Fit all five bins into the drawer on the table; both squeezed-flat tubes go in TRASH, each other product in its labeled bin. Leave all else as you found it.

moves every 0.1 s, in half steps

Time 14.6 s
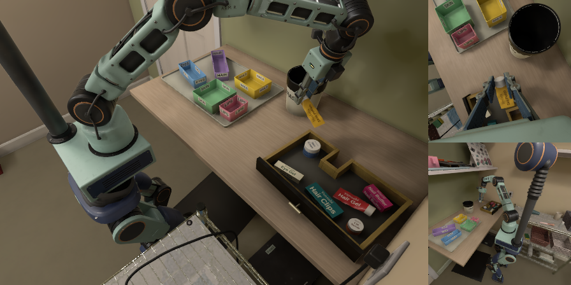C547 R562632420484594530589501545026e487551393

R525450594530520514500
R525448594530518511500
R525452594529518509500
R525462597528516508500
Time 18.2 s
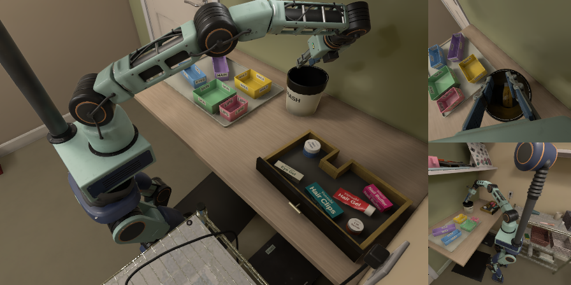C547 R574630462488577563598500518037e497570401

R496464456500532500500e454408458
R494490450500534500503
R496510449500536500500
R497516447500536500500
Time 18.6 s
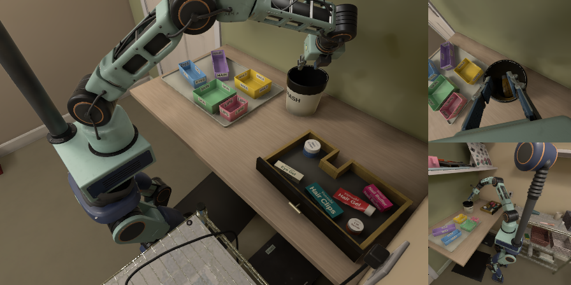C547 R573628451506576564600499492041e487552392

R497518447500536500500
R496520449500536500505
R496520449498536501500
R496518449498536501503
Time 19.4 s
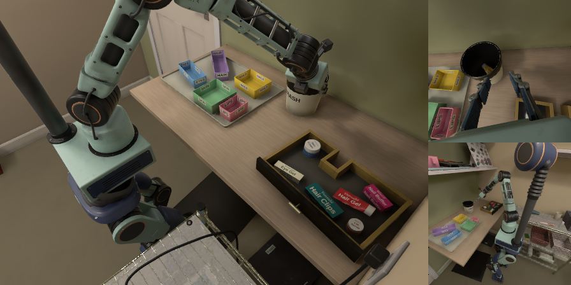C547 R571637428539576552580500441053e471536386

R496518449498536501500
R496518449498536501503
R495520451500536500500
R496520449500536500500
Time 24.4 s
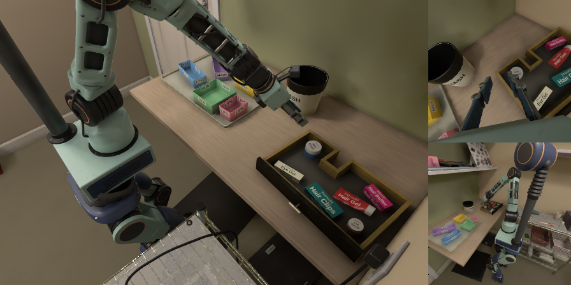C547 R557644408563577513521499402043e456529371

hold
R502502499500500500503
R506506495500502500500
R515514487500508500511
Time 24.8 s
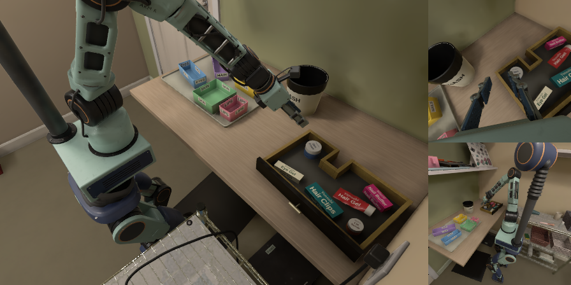C547 R557645407563577512520499402046e457529370

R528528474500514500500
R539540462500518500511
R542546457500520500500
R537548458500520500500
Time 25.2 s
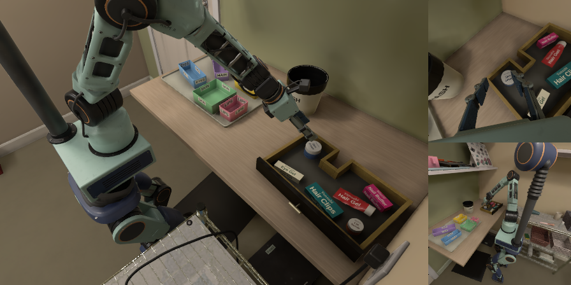C547 R565653400564577504508499400063e466537365

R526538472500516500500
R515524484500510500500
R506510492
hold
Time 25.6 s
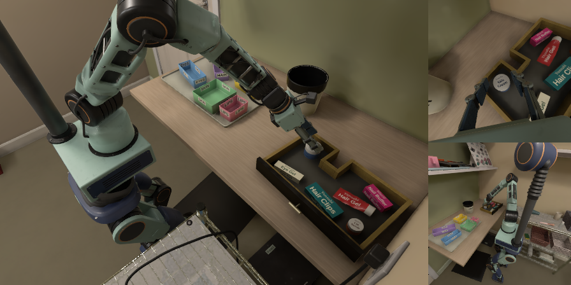C547 R569659396563577499500500400063e471542363

R500500500
hold
R498502501
R498508501500502497500
R500516500
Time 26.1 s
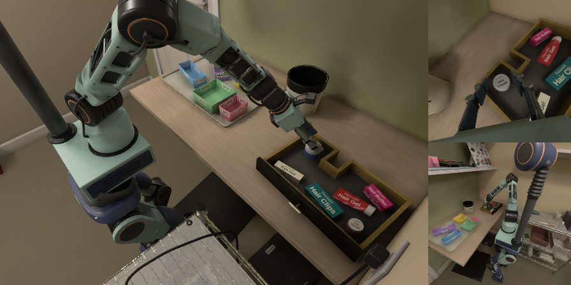C547 R569659396564577499499499400063e472543362

R500524500
R500528500
R501526502
R501518502
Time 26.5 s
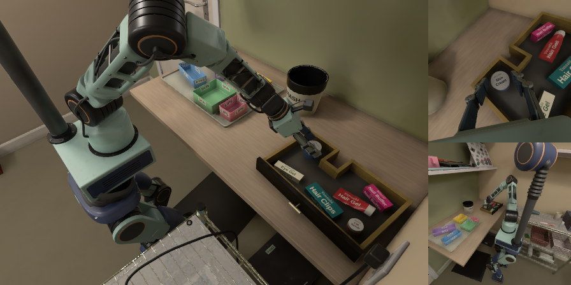C547 R569664396564576499499500400063e475547359

R500508500
hold
hold
R500502500500500500478
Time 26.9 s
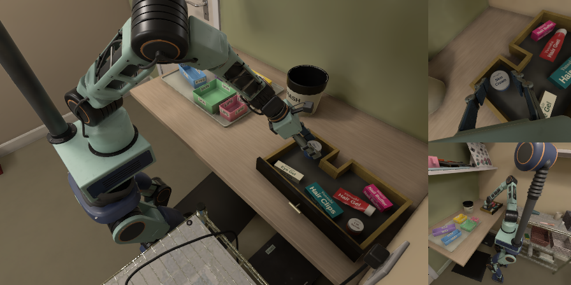C547 R569666396565576499499500400063e476548359

hold
hold
hold
hold
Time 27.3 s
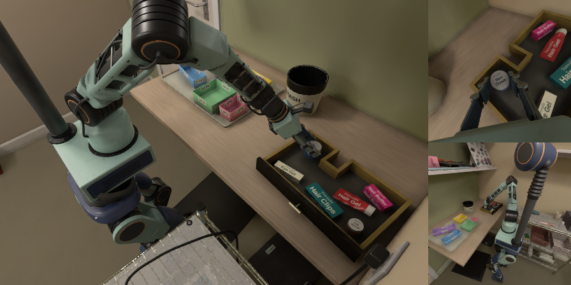C547 R569666396565576499499500400047e476548359

hold
hold
hold
R500486500
R500470500e482478510
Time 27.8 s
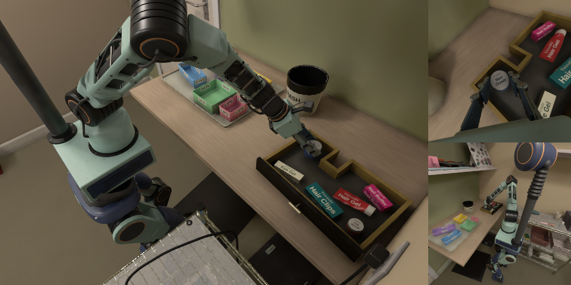C547 R569664396564576499499500400046e476548359

R498444501e468460522
R497426503e455446533
R488416513e445438544
R472420529500498500500e441442545
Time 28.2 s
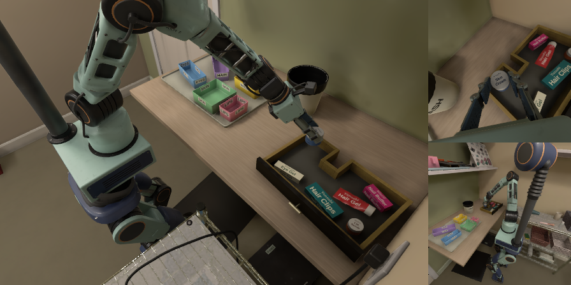C547 R567649398565576499499500400046e466537366

R449448551500496500500
R431480570500496500500
R424496578500496500500
R421498577498494501500
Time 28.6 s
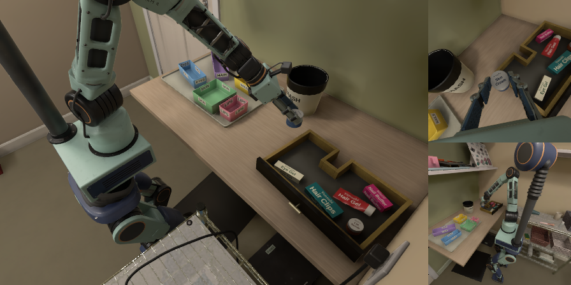C547 R552644413565576501502500400046e457528374

R421500577e476482531
R421500577500494500500
R423500576500494500500
R421498580501494502500
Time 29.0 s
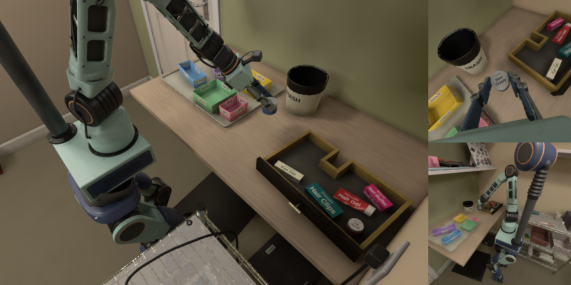C547 R534643430565576503506499400046e451525382

R421498580501496502500
R421500577501496502500e491494529
R421500577500494500500
R421500577500494500500
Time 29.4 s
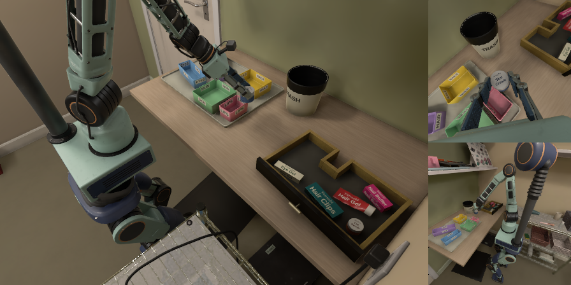C547 R517643446565576506510499400046e448523389

R420500579501494502500
R423500579501494502500
R423502579e525514536
R426508576500496500500e539520543
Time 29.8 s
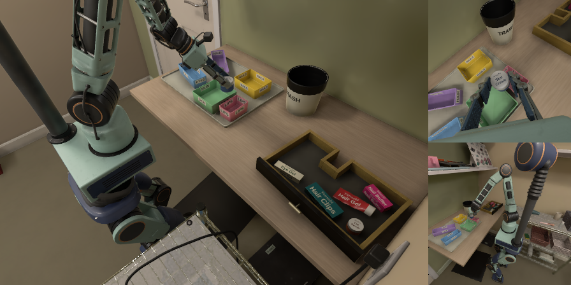C547 R499644463564576508513499401046e451524398

R434524567500494500500e548528551
R446536554501494502500e551534557
R466536534501496502500
R481526518
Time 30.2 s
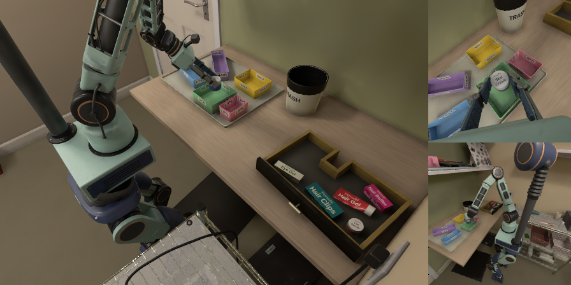C547 R489650473564576510516499401046e461531409

R491512508
hold
hold
hold
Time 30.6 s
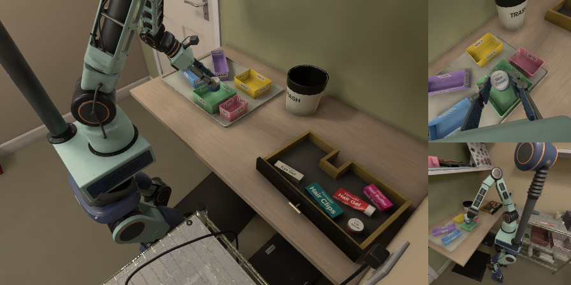C547 R489651474564576510516499401046e462532411

R500510497498498501500
R500520497
R500536500500498500500
R500546500
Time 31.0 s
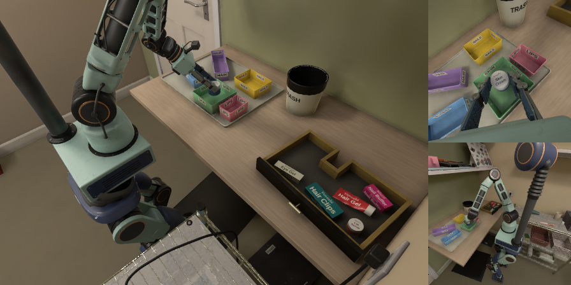C547 R489657474563577511518499402046e466535413

R497542500
R497530500
R500520500
R500516500501500502510
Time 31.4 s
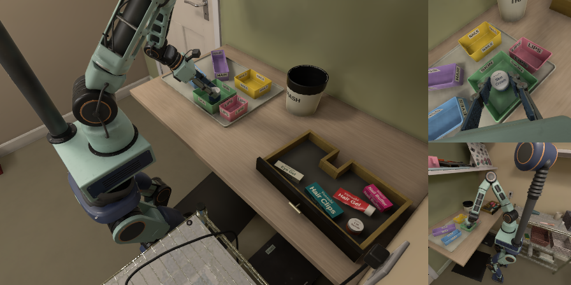C547 R489664474563577511518499402046e470540418

R500510500500500500507
hold
hold
hold
hold
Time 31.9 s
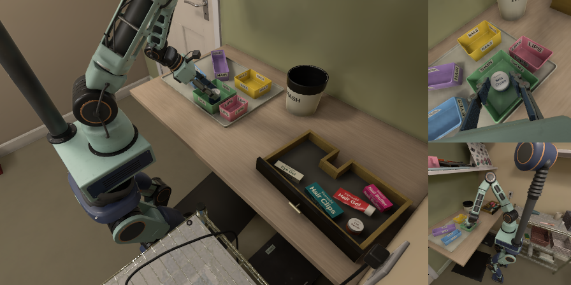C547 R489665474563577511518499402053e471541419

R500488500
R500474500e486482478
R502450496e470464462
R510436487500502500500e453450448
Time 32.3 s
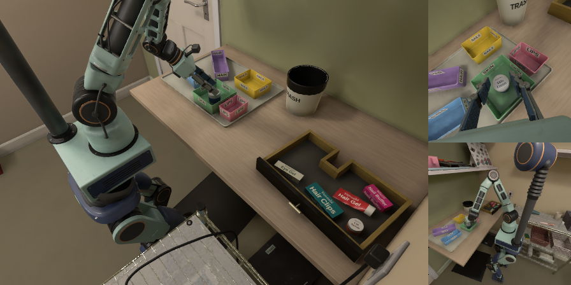C547 R489657473563577511518499402054e468537415

R530444464500508500500e451452442
R550462439500514500500e458462441
R561480424500518500500e472474448
R565494419500518497500e482484457
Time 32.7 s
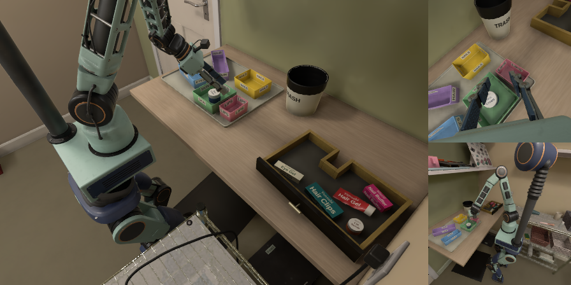C547 R500650459564577504507499400054e459528402

R566500417500518497500e490490464
R565500416499520498500e494494465
R565500416499520498500
R566502417500520497500
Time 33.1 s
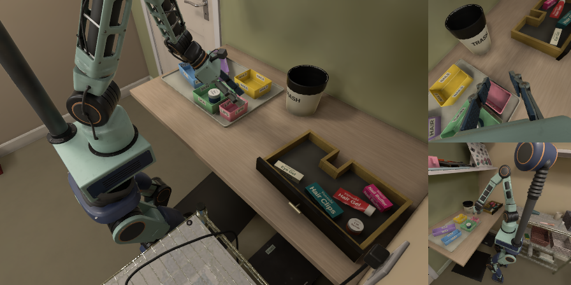C547 R515650441565576495493499400053e457527394

R565500419500518497500
R563498417499518498500e505504469
R565498416499518498500
R565500416499520498500
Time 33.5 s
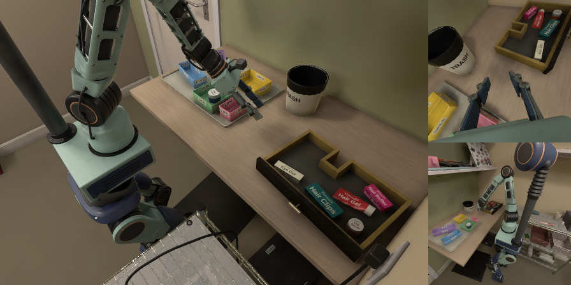C547 R529650423564575485479499402054e457527387

R565500419500520497500
R565500419500518497500
R563500417499518498500e521516469
R563500417499518498500e524518466
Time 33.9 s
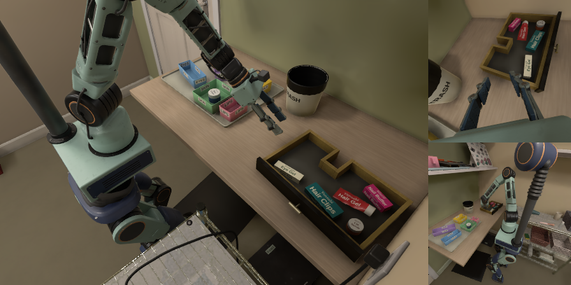C547 R542650407562575477467499406054e461529381

R565500419499518498500e524520472
R565500419499518498500e525520474
R565498419499518498500e525522474
R565498416499518496500e528524474
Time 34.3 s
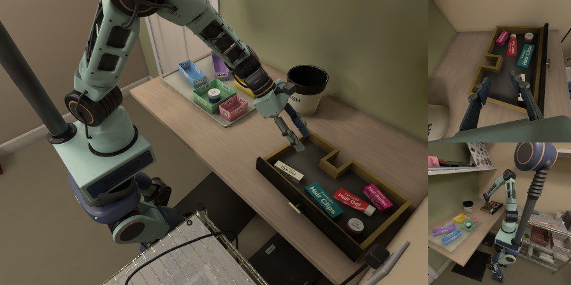C547 R558650387558574467452499412054e466534375

R563500417499518496500e529528475
R563500420499518498500e530530477
R565500419499518498500e530534477
R563500417499518498500e533536477
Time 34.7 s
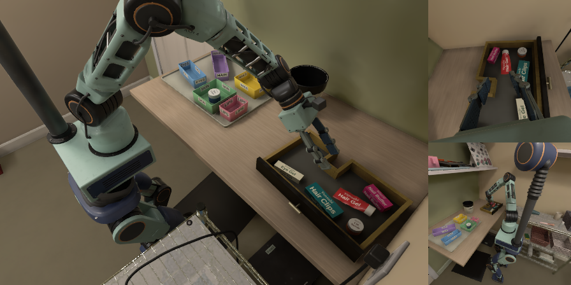C547 R572650369554574459441499420054e473541370

R563504417497520497500e536542477
R562510421497520497500
R554526433499518498500
R543536448500514497500
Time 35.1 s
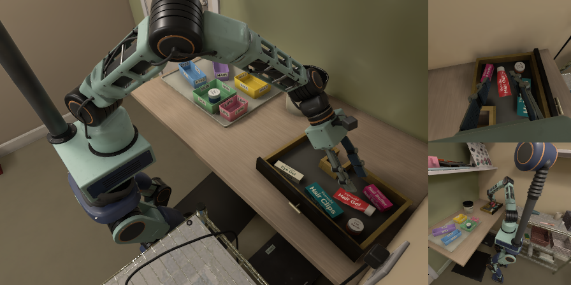C547 R585654353548573451430499429054e482551365

R527534467500510497500
R516524481497506497500
R506510495
hold
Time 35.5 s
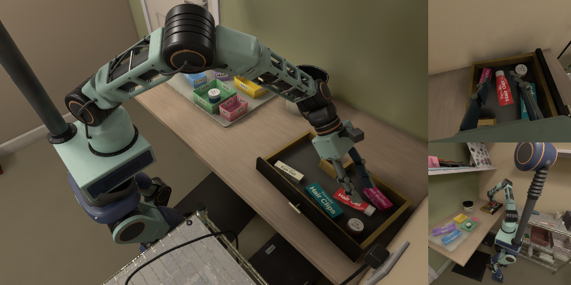C547 R588659349547572449427499432054e486557365

hold
hold
R501508502
R503518503503500500500
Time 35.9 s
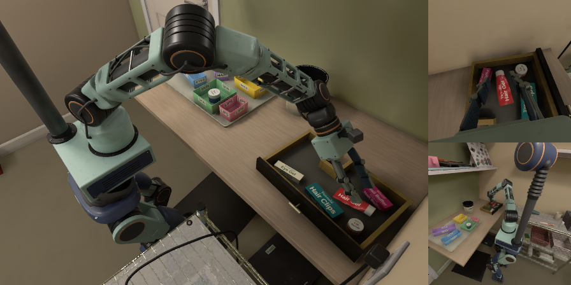C547 R588660350547572449427499432053e486558365

R501532502
R500542500
R501540502
R501532502
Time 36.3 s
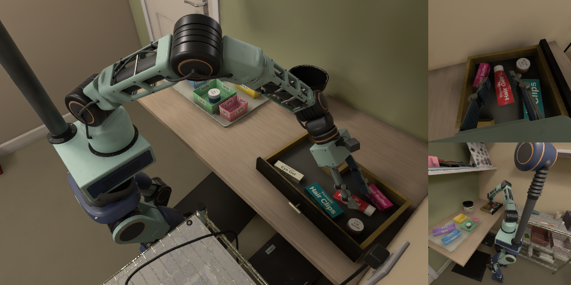C547 R588668350547573449427500432054e489562365

R500524500
R500518500
R500510500
hold
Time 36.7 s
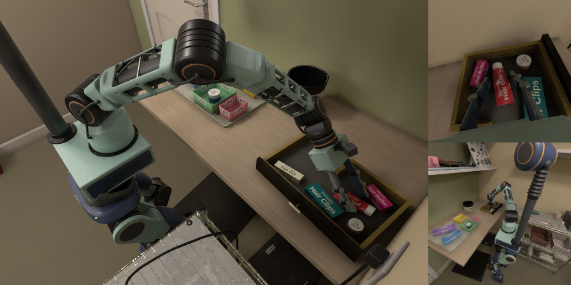C547 R588671350547573450427500432054e491564365

hold
R498500501500500500479
hold
hold
hold
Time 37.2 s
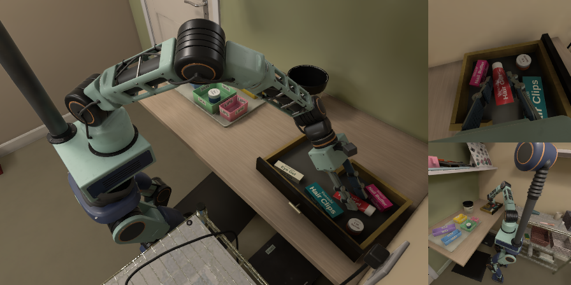C547 R588671350547573450427500432039e491564365

hold
hold
R500500500500500500493
R500500500500500500504
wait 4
R500488500
R500472500
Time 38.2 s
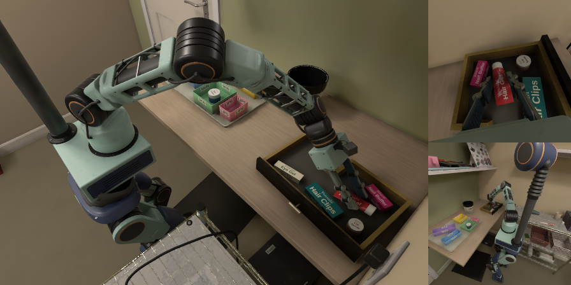C547 R588669350547572449427500432038e490563365

R500450500
R500432500e478466495
R498418510503504503500e475464498
R497418524505510506500e478468508
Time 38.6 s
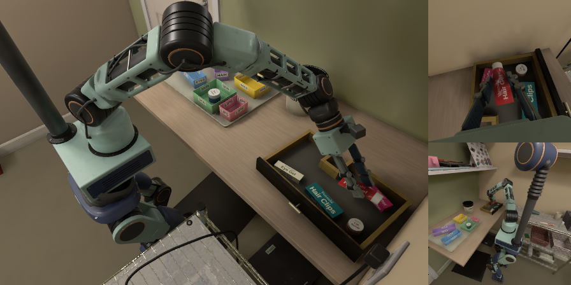C547 R588654351545574450425500433038e485556365

R495434549511516509500e496486520
R493456569516522513500e512504527
R491472579519526513500e523516530
R489478580519528513500
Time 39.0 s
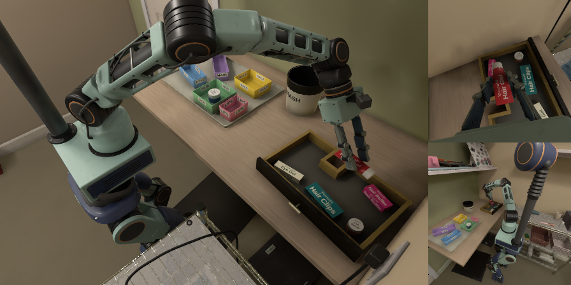C547 R586645366529583453415500447038e487556370

R488478581522526513500
R489478583523526512500
R489478580522526510500
R491480582523526509500
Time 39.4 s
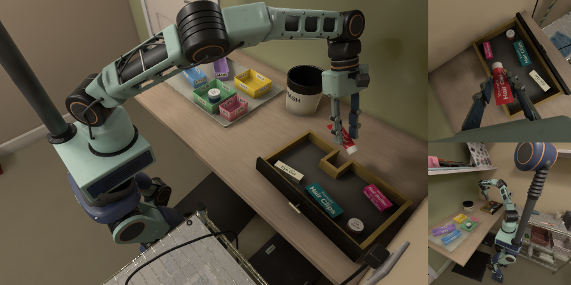C547 R583639384513592464406499465038e492561377

R489480580522526507500
R491478579524526506500
R491478582525526505500
R491478582524526503500
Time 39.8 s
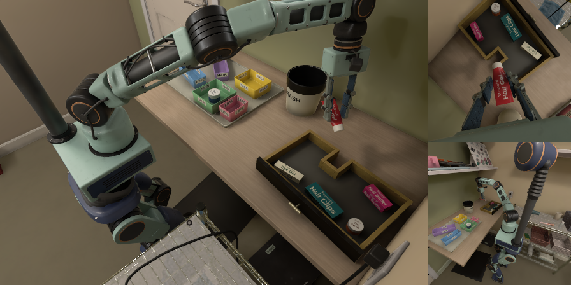C547 R581635402503598479401500484038e496566385

R489478580524526503500
R491476579524526503500
R492476580524526501500
R491478582524526498500
